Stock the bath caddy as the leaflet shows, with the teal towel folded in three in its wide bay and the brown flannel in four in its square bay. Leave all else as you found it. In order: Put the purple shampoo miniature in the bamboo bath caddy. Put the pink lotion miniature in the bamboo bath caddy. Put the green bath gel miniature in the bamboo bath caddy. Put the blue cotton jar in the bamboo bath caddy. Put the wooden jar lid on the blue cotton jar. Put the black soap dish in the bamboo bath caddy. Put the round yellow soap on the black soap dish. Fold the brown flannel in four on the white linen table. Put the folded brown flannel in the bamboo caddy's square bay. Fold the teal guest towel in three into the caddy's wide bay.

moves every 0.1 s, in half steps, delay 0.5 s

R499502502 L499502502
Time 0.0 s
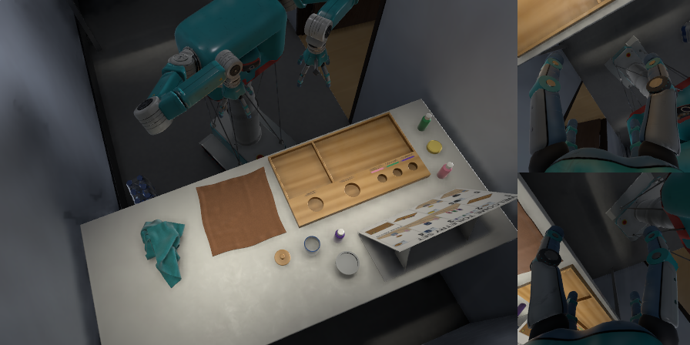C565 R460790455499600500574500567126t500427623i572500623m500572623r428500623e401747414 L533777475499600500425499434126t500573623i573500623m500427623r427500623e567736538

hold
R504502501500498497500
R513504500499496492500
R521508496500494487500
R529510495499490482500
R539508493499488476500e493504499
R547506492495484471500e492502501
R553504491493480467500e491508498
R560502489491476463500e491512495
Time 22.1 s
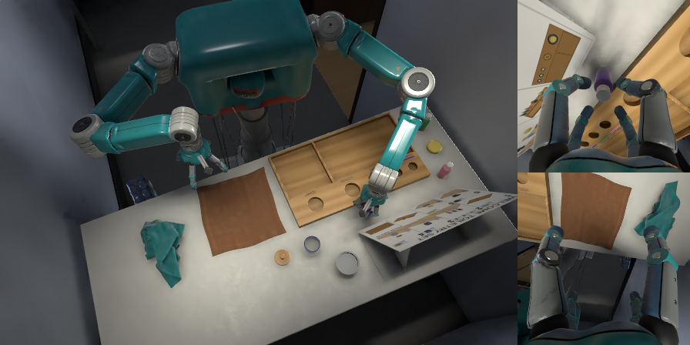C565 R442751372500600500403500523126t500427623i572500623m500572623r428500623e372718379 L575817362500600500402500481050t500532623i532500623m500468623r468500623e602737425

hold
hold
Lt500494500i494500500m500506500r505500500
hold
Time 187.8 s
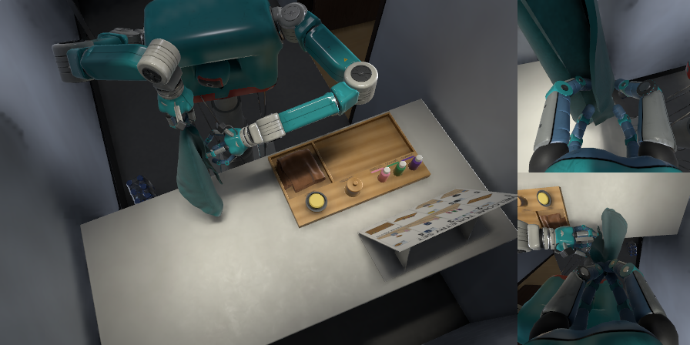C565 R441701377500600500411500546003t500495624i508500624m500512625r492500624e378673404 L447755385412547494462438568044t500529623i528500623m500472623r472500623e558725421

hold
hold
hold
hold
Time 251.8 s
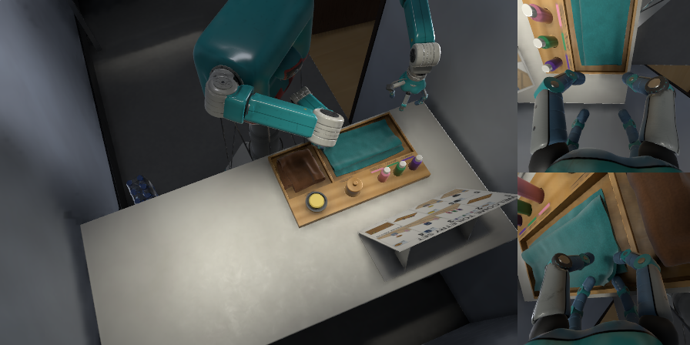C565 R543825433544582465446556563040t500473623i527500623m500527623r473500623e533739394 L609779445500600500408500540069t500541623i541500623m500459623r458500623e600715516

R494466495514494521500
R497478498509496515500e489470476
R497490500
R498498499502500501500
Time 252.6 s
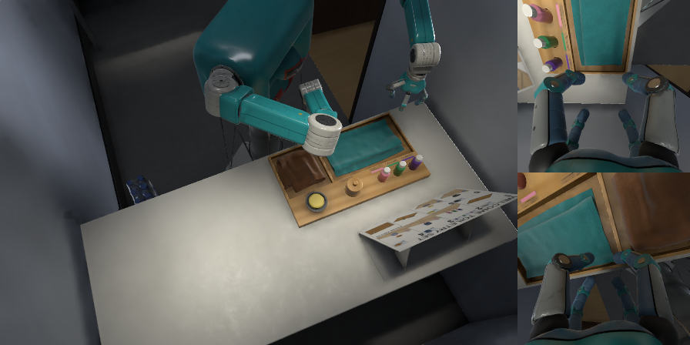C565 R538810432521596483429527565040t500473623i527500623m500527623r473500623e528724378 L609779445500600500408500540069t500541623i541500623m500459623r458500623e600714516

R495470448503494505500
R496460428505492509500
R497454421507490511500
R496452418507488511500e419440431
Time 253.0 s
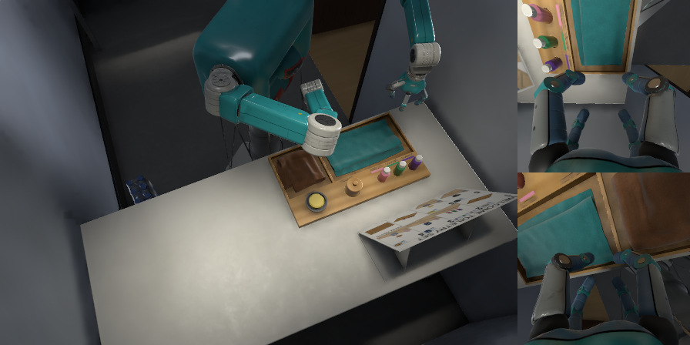C565 R538810432520597484429526565040t500473623i527500623m500527623r473500623e527723376 L609779445500600500408500540069t500541623i541500623m500459623r458500623e600714516

R495452417505488509500
R494452414504490511500
R489456414504488511500
R483460415505486509500
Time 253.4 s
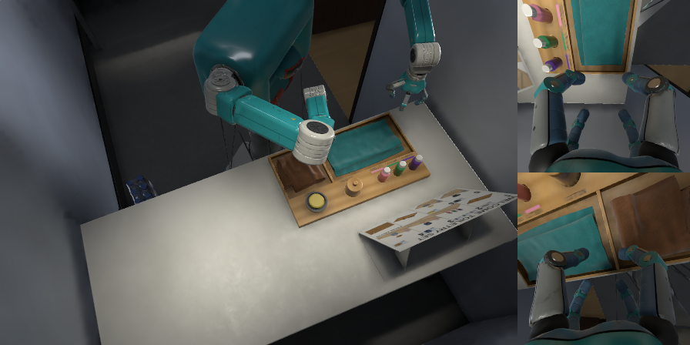C565 R538802419515598488424520562059t500464623i536500623m500536623r464500623e515713362 L609779445500600500408500540069t500541623i541500623m500459623r458500623e600714516

R477464413504486508500
R470466412502484507500
R468468415502484507500e412484479
R471472424503484505500e423488487
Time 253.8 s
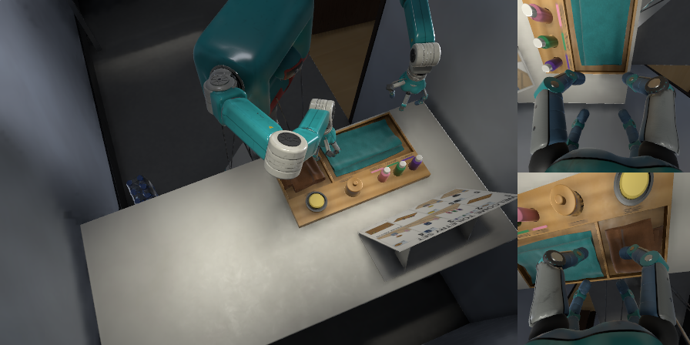C565 R537793403509599493419512557060t500463623i537500623m500537623r463500623e500704352 L609779445500600499408500540069t500541623i541500623m500459623r458500623e600715516

R478480441502488504500
R484486462502492504500
R492494481500496503500
hold
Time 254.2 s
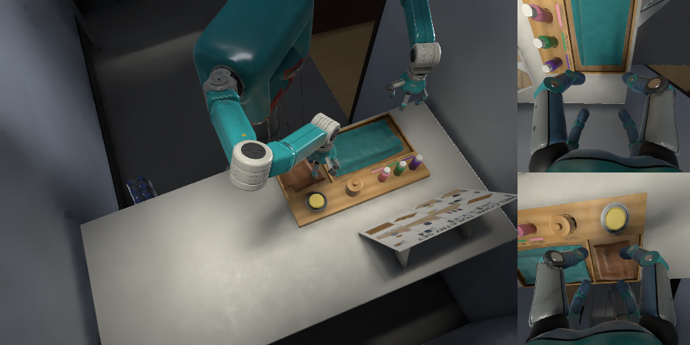C565 R532784384504600497413504548060t500463623i537500623m500537623r463500623e479700343 L609779445500600500408500540069t500541623i541500623m500459623r458500623e600715516

R499502502
hold
hold
hold
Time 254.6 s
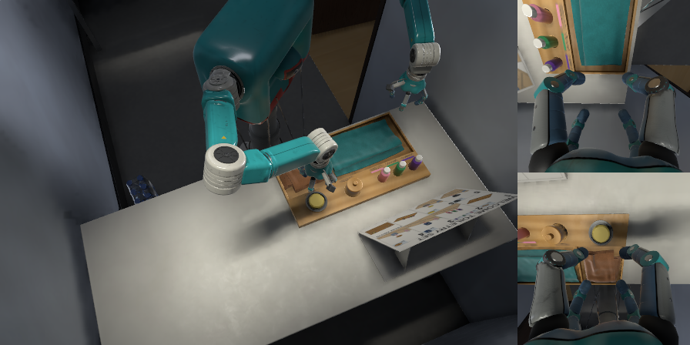C565 R527779371500600501409500540060t500463623i537500623m500537623r463500623e466699341 L609779445500600500408500540069t500541623i541500623m500459623r458500623e600715516

hold
hold
hold
hold
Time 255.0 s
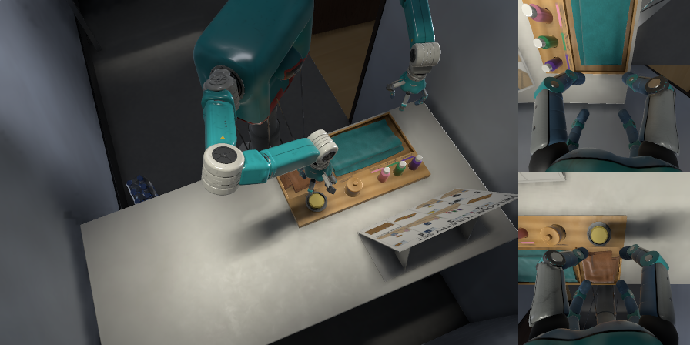C565 R527779370500600500408500540060t500463623i537500623m500537623r463500623e466699341 L609779445500600500408500540069t500541623i541500623m500459623r458500623e600715516

hold
hold
hold
hold
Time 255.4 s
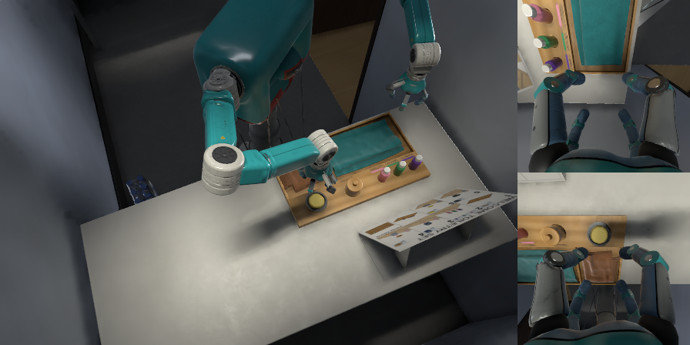C565 R527779370500600500408500540060t500463623i537500623m500537623r463500623e466699341 L609779445500600500408500540069t500541623i541500623m500459623r458500623e600715516

hold
hold
hold
hold
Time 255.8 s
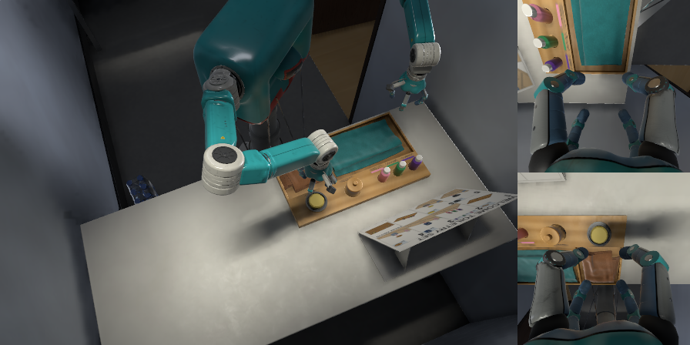C565 R527779370500600500408500540060t500463623i537500623m500537623r463500623e466699341 L609779445500600500408500540069t500541623i541500623m500459623r458500623e600715516

done
